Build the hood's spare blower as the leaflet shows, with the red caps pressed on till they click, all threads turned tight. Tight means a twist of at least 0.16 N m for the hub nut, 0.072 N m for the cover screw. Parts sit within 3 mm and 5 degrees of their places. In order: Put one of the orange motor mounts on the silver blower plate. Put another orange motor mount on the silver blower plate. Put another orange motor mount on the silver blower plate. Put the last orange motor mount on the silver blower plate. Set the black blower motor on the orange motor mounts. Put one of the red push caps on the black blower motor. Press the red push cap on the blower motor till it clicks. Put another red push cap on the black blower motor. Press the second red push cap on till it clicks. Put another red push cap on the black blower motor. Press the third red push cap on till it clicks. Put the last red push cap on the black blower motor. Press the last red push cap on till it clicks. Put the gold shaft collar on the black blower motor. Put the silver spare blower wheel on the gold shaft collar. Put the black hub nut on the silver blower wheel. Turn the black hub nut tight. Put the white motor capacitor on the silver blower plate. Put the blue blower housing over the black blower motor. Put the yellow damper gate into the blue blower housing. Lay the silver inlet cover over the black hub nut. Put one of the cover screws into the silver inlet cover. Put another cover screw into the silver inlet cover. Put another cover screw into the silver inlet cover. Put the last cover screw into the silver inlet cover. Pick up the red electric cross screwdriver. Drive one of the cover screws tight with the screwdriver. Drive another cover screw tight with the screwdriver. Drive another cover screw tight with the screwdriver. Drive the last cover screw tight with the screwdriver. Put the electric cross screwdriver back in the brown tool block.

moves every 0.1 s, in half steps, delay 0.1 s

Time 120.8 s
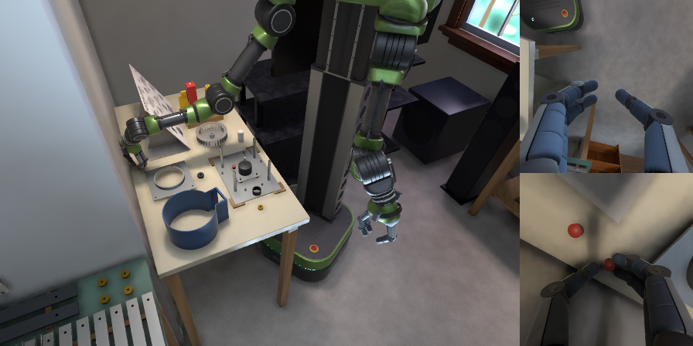C545 R366762523500600500590500457018t500482645i512516646m488517646e461694548 L584709395500600500565500424025t500522646i512480647m488480647e593708473

Rt500504500i500496500
Rt500504500i500496500m500495500
Rt500504500i500496500m500495500
Rt500499500i500500501m500495500
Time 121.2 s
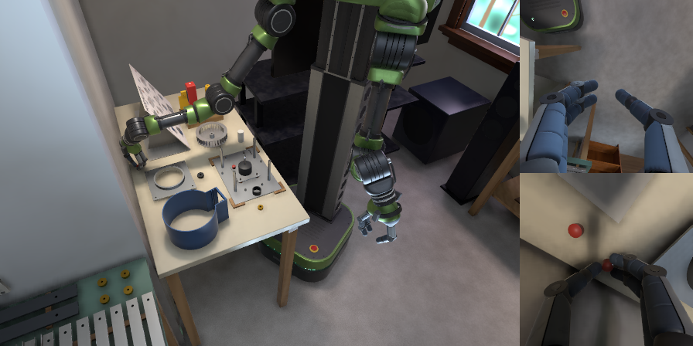C545 R366762523499600500590501457010t500485645i512513646m488512646e461694548 L584709395500600500565500424025t500522646i512480647m488480647e593708473

Rt500499500m500498500
Rt500504499i500498499m500499499
Rt500508497i500496498m500497498
Rt500510497i500494498m500495498
